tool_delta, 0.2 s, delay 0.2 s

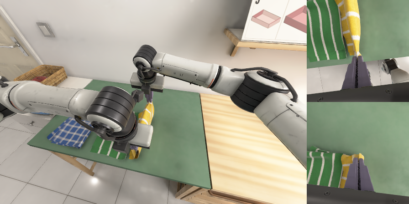R -19 395 413, 2 95 30, 98 4 -20, 2. L -68 395 172, 0 98 19, 98 3 -20, 2. Base. Head 0 45. Camera 1339, 0 71 71, 100 0 0

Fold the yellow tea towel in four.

R493545523507493500499 L495545524506495500498 B500500500 E500500
